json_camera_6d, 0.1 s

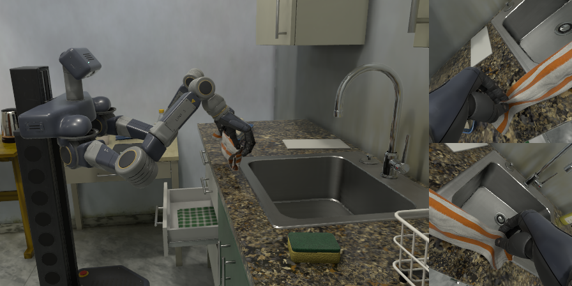R 76 26 1141, 2 96 28, 99 -5 12, 0, tips 17 54 122, 21 68 127, 3 67 126, -12 60 122, -28 62 109. L 39 -41 1375, 1 96 27, -99 4 -11, 0, tips 16 -38 124, 21 -52 126, 5 -51 127, -12 -47 121, -28 -49 110. Base. Camera 1334, -1 -96 -27
{"right": {"position": [0.076, 0.026, 1.141], "rotation": [-0.126, -0.272, 0.954, 0.992, -0.050, 0.117], "gripper": 0.000, "thumb": [0.017, 0.054, 0.122], "index": [0.021, 0.068, 0.127], "middle": [0.003, 0.067, 0.126], "ring": [-0.012, 0.060, 0.122], "little": [-0.028, 0.062, 0.109]}, "left": {"position": [0.039, -0.041, 1.375], "rotation": [0.120, 0.269, -0.956, -0.993, 0.045, -0.112], "gripper": 0.000, "thumb": [0.016, -0.038, 0.124], "index": [0.021, -0.052, 0.126], "middle": [0.005, -0.051, 0.127], "ring": [-0.012, -0.047, 0.121], "little": [-0.028, -0.049, 0.110]}, "base": [0.000, 0.000, 0.000]}

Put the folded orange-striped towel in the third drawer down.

{"right": {"position": [0.075, 0.026, 1.141], "rotation": [-0.126, -0.272, 0.954, 0.992, -0.050, 0.116], "gripper": 0.000, "thumb": [0.019, 0.078, 0.109], "index": [0.021, 0.047, 0.120], "middle": [0.005, 0.058, 0.123], "ring": [-0.012, 0.059, 0.122], "little": [-0.028, 0.061, 0.109]}, "left": {"position": [0.039, -0.041, 1.376], "rotation": [0.120, 0.268, -0.956, -0.993, 0.045, -0.112], "gripper": 0.000, "thumb": [0.019, -0.071, 0.107], "index": [0.019, -0.033, 0.117], "middle": [0.005, -0.039, 0.120], "ring": [-0.012, -0.047, 0.121], "little": [-0.028, -0.049, 0.110]}, "base": [0.000, 0.000, 0.000]}
